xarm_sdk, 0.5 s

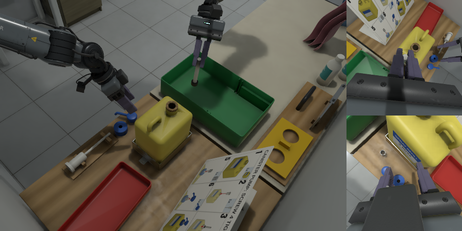R 376 -209 166, 41 33 -85, 86 -45 24, 52. L 477 -32 317, 42 -58 -70, -81 -59 0, 10. Base. Camera 849 -504 887, -40 42 -82, 65 75 7
right.set_servo_cartesian([376.1, -208.9, 165.9, 164.4, -27.9, 69.9])
right.set_gripper_position(471)
left.set_servo_cartesian([476.8, -32.2, 316.6, 179.7, -45.2, -53.7])
left.set_gripper_position(95)
base.move(0.0, 0.0, 0.0)

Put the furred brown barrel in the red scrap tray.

right.set_servo_cartesian([392.7, -188.7, 210.8, 155.5, -46.9, 64.7])
left.set_servo_cartesian([476.8, -32.2, 316.8, 179.7, -45.2, -53.7])
left.set_gripper_position(0)
base.move(0.2, -0.1, 0.0)
